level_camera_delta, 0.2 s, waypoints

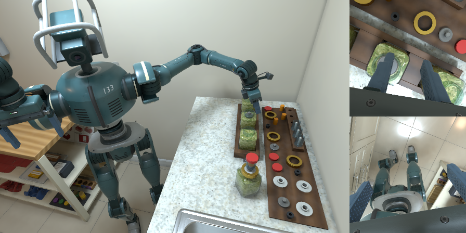R -436 365 427, 0 100 0, -96 0 -29, 110. L 318 591 772, 31 95 -2, -5 0 -100, 40. Base. Camera 761, -7 61 79, 99 11 0

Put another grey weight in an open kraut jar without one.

R500499500 L525527462501509507500 B501500500
